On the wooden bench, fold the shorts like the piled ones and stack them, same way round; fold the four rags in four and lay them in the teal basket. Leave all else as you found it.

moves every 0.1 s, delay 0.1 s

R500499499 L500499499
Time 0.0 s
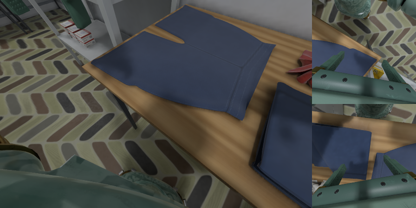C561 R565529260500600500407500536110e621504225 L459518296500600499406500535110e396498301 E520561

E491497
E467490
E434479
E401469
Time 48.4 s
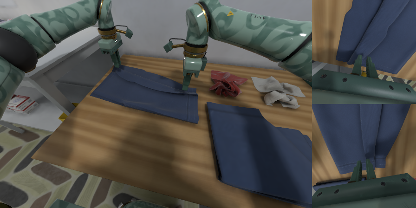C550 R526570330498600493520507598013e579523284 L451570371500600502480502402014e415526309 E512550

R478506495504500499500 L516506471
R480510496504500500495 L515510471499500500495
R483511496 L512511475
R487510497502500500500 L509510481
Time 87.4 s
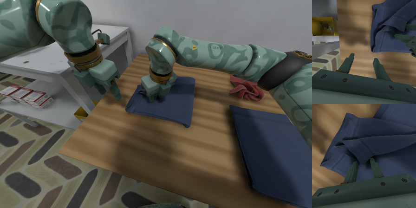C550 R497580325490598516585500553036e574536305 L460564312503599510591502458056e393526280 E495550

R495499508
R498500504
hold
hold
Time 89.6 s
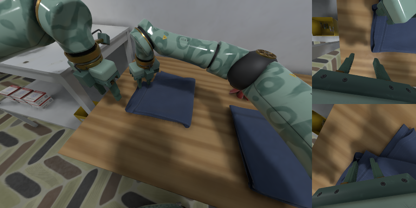C550 R484581348488597519585501553036e556536306 L460563312503599510591502458056e393526280 E495550

R500476499499500499500
R502472496
R503475495499500499500
R502484497
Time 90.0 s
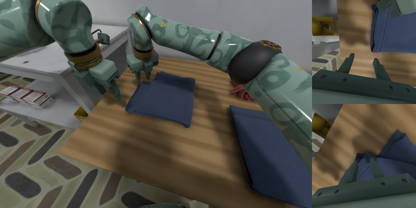C550 R483571348488598518585500553036e554529306 L460563312503599510591502458056e393527280 E495550

R501493499
hold
hold
R508496500499503501503 L507497498500500501500
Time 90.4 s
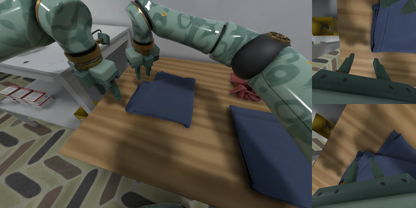C550 R484568347489598518585500553036e554527305 L460564312503599510591502458056e393526280 E495550

R518492502499507501506 L515495496500499501500
R529487504498512502500 L525493494501498502500
R535485505497515503509 L531493492501497503503
R537486505497515504500 L534494491500497503500
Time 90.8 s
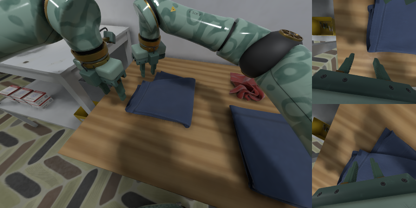C550 R491565348489598517590502544036e560526305 L466562311501599510591503459056e399524284 E495550

R536489505497515504504 L534495491500497502500
R535492505497515504500 L535497491500497502500
R535494504497515503500e526505496 L537498491500497502500
R534497503497514503500 L538499491501497503500
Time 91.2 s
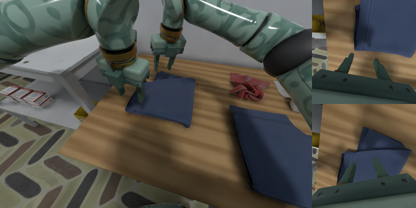C550 R509560351486598515598511519049e576526304 L483560307496599510593508464059e418520291 E495550

R533499502497513503505 L537500491501497503500
R533502502497512502500 L538502491501498503500
R531504501497510502500 L539505491501498502500
R531506501497510502500 L541508491501498502500
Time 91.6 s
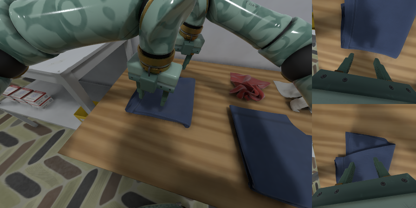C550 R521560353485598514599515502054e584528302 L497560304491599511594512468059e431518293 E495550

R531508501498510502504 L542510491500498503500
R530512501498510502500 L542511491501498503500
R528513500498510502500 L541512491501498502500e545508494
R522512500498508501500 L534511492501498502500e537509493
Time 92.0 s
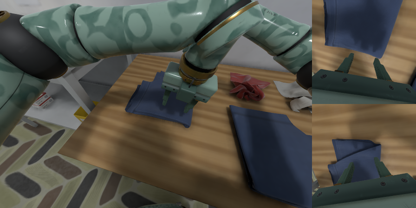C550 R535564353484598513597518486058e594532298 L515565300486598511594517471059e451518293 E495550

R515509500498506501500 L524508494
R507505499 L512504497
L504501499
hold
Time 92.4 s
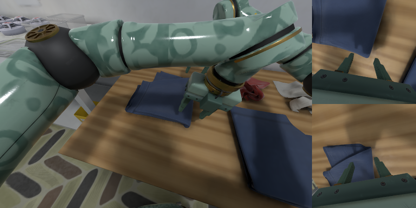C550 R542569354483598511595519477058e598535296 L526569298483598512594519473059e463521290 E495550

R500499500
E498501
E486503
E468507
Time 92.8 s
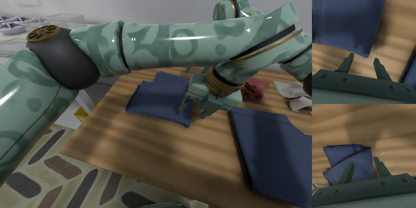C550 R542569354483598511595519477058e598535296 L526569298484598512594519473059e463521290 E495550

E457509
R500499499 E465507
hold
hold
